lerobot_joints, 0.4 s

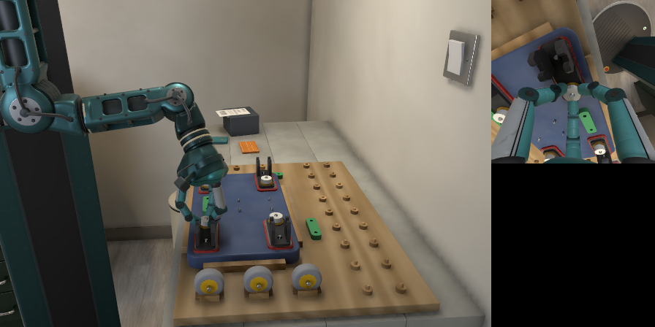R joints -65 -8 103 -35 -74 -118, 258 236 875, 0 0 -100, -99 -10 0, 19, tips 0 -19 152, 15 8 151, -15 9 151. Torso joints 827. Base. Camera 922 -138 1323, -75 54 -40, 59 81 -1
{"j1.pos": -64.8, "j2.pos": -7.8, "j3.pos": 102.6, "j4.pos": -34.9, "j5.pos": -74.4, "j6.pos": -117.5, "grip.pos": 13, "thumb_x.pos": 0.0, "thumb_y.pos": -18.7, "thumb_z.pos": 151.8, "index_x.pos": 14.6, "index_y.pos": 8.4, "index_z.pos": 150.7, "middle_x.pos": -14.8, "middle_y.pos": 8.5, "middle_z.pos": 150.9, "t1.pos": 827.1, "forward.pos": 0.0, "left.pos": 0.0, "turn_left.pos": 0.0}

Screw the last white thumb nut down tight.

{"j1.pos": -64.6, "j2.pos": -7.5, "j3.pos": 102.5, "j4.pos": -34.9, "j5.pos": -74.6, "j6.pos": -117.6, "grip.pos": 14, "thumb_x.pos": 0.0, "thumb_y.pos": -19.9, "thumb_z.pos": 151.8, "index_x.pos": 15.7, "index_y.pos": 8.5, "index_z.pos": 150.8, "middle_x.pos": -16.2, "middle_y.pos": 9.8, "middle_z.pos": 151.2, "t1.pos": 827.2, "forward.pos": 0.2, "left.pos": 0.0, "turn_left.pos": 0.0}
